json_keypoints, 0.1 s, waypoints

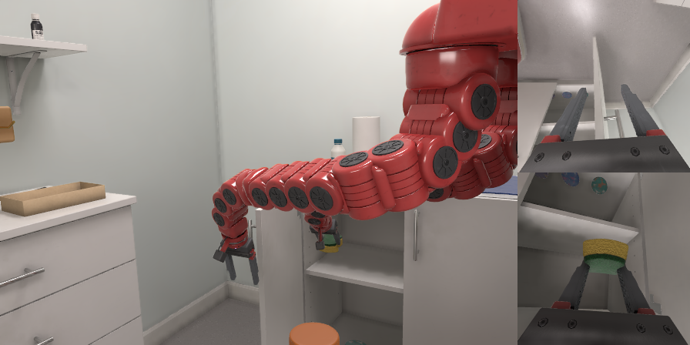R 667 -178 628, 33 -67 -66, 90 44 0, 45. L 661 210 620, 21 -32 -92, 90 43 5, 60. Camera -226 913 1104, 74 -65 -16, -66 -75 -4
{"right": {"points": [627.4, -96.8, 707.3, 638.1, -192.2, 628.2, 696.7, -163.1, 628.1]}, "left": {"points": [636.1, 248.5, 730.7, 697.1, 227.5, 621.9, 625.0, 193.2, 617.5]}}

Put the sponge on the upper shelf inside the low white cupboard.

{"right": {"points": [627.9, -96.6, 698.6, 638.2, -191.7, 619.5, 695.8, -163.8, 619.3]}, "left": {"points": [634.7, 248.9, 721.5, 696.6, 227.6, 613.4, 625.6, 192.9, 608.7]}}
